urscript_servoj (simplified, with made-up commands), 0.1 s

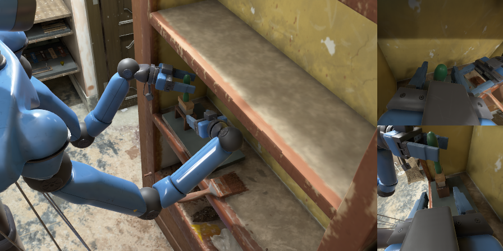R joints 3 36 93 72 -103 -53, 605 -36 1306, 6 92 -38, 100 -6 0, 64. L joints -7 21 128 23 -74 -12, 629 69 1371, 86 -47 -22, -48 -88 0, 60. Torso joints 827. Base. Camera 54 -920 2235, 37 63 -68, 88 -47 4
right: servoj([0.0522, 0.6286, 1.6259, 1.2608, -1.8057, -0.9227])
right: rq_move(81)
left: servoj([-0.1165, 0.3699, 2.2366, 0.3936, -1.2903, -0.2009])
left: rq_move(93)
set_torso([0.827])
set_base([0.000, 0.000, 0.0000])

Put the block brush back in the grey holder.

right: servoj([0.0521, 0.6277, 1.6287, 1.2610, -1.8061, -0.9212])
left: servoj([-0.1203, 0.3009, 2.3533, 0.3266, -1.3249, -0.1537])
set_base([0.000, 0.000, -0.0001])
